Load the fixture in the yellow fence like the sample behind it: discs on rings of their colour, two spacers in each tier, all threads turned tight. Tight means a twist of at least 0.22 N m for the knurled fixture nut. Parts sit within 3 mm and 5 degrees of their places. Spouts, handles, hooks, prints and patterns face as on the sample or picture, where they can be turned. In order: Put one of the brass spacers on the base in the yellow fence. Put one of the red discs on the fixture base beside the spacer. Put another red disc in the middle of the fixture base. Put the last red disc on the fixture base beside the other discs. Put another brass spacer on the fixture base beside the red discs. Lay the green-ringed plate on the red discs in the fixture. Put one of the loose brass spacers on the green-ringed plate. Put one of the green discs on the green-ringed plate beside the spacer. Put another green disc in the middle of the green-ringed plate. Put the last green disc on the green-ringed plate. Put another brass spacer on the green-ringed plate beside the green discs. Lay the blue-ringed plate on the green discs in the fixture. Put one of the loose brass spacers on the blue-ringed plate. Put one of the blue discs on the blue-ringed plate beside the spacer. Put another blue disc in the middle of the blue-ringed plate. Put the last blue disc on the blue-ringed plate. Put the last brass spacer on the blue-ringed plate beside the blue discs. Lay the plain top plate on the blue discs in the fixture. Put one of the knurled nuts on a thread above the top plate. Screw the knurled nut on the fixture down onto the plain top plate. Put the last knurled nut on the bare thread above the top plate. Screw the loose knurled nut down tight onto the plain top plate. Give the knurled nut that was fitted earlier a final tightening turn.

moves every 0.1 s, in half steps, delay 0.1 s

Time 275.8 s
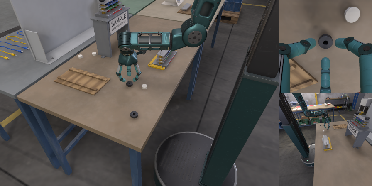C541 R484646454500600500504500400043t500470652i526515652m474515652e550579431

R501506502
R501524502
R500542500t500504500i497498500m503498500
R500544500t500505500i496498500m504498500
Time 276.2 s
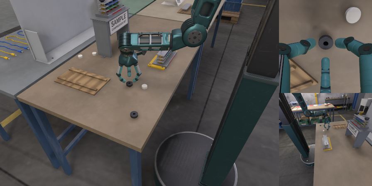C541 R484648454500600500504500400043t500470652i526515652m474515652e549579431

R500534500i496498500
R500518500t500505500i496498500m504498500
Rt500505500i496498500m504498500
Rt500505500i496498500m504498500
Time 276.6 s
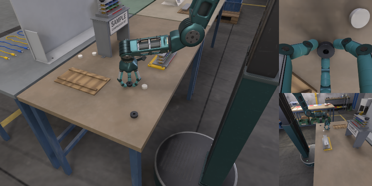C541 R484656454500600500504500400034t500476652i522513652m478513652e548578432

Rt500501500i499499500m501499500
R500496500t500504498i494496497m506496497
R500484500t500508496i489493494m511493494
R503468503t500511495i486492493m514492493
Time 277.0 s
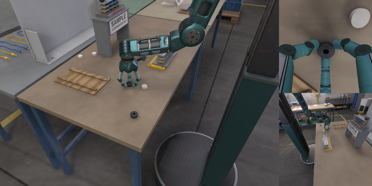C541 R484655454500600500504500400030t500478653i520512653m479512653e548578432

R511458511
R520456525
R531456542
R542458557
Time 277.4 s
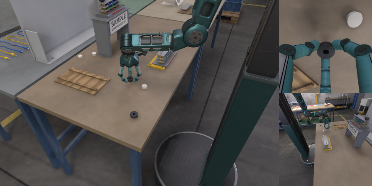C541 R486648456500600500504500400028t500479652i519511652m480511652e551579432

R548462565
R550466567
R551470568
R552472570
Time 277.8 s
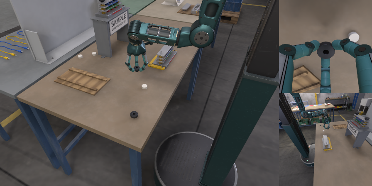C541 R495640469500600500504500400028t500479652i519511652m480511652e559580433

R552474570
R552476570
R552476570
R552478570
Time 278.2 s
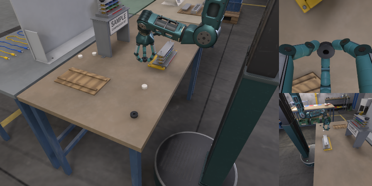C541 R506635483500600500504500400028t500479652i519511652m480511652e564580432

R554478572502502499500
R554480572
R552480572
R552480572
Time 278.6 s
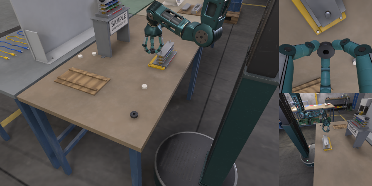C541 R517630498500600500503500400028t500479652i519511652m480511652e564580434

R552482570
R554484572
R554484572
R552484572
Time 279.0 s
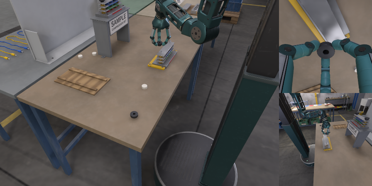C541 R528627513500600500503500400028t500479652i519511652m480511652e562580439

R554486572
R552488570
R548490565500502500500
R542494555
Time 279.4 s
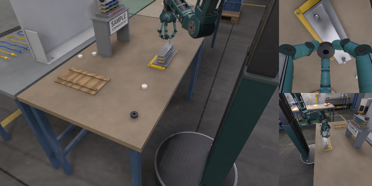C541 R539624528500600500503500400028t500479652i519511652m480511652e561578449

R532500539
R521504527
R509504512
hold
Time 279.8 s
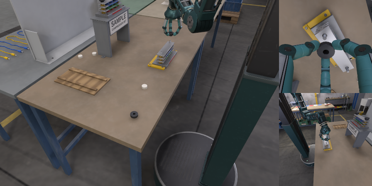C541 R546624537500600500502500400028t500479652i519511652m480511652e561576456

hold
R497514499
R497528499
R499534498
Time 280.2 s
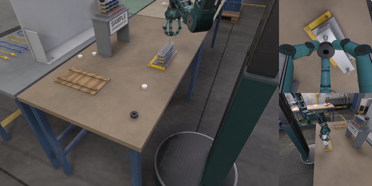C541 R546625537500600500502500400028t500479652i519511652m480511652e561576456

R500530500
R500526500
R499520498
R499516498
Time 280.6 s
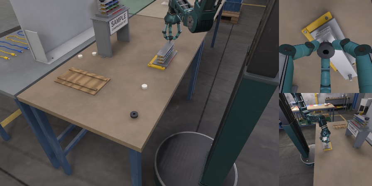C541 R546631537500600500502500400028t500479652i519511652m480511652e561576455

R500514500
R500510500
R500502500500506500500
R499500498500540500500
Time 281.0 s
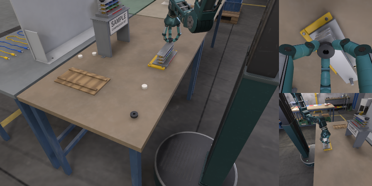C541 R546635537500600500502500400028t500479652i519511652m480511652e561577455

R499498498500580500500
R499498498500604500500
R499498498500612500500
R498498501499616498500
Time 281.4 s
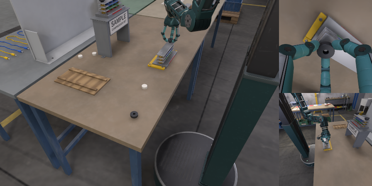C541 R546635537499600500457500410028t500479652i519511652m480511652e559575458

R498498501499616498500
R498498501500616500500
R498498501500618500500
R498498501498618501500
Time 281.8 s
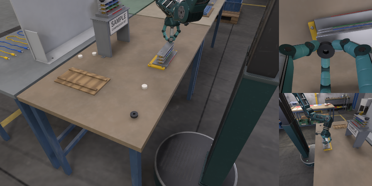C541 R546635537500600501405500469028t500479652i519511652m480511652e552569470

R498498501498614501500
R498496501498578501500
R499496503498536501500
hold
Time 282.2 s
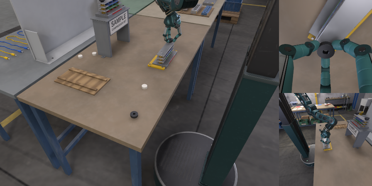C541 R546635537500600501409500541028t500479652i519511652m480511652e550560483

hold
Rt500509496i489494495m510494495
R498498501500490500500t500504498i495497498m504497498
R498498501500452500500t500499500i501500500m499500500
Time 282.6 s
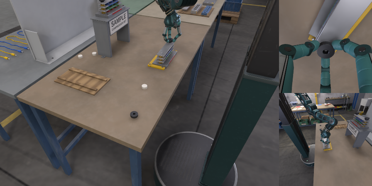C541 R546635537500600500410500544028t500479652i519511652m480511652e550559484

R498498501500410500500t500499500
R500498500501388502500t500499500i501501500m498501500
R499500498500384500500t500499500i501501500m498501500
R501502497502384499500t500496500i503502500m496502500
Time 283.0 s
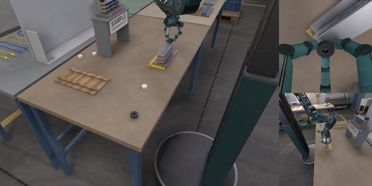C541 R546634537499600500400499494032t500476653i522512653m479512652e551566475

R501502497502384499500t500497499i502501499m498501500
R501502497500384500500t500496500i503502500m497501500
R502500499500384500500t500498500
R502500499502386499500
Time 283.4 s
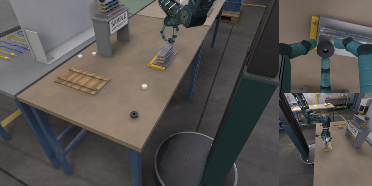C541 R546635537500600500437499423039t500472652i524514652m476514652e556574461

R502500499502394499500t500501500i499499500m501500500
R501500502502428499500t500505500i496498500m504498500
hold
R500500500500524500500t500505500i496498500m504498500
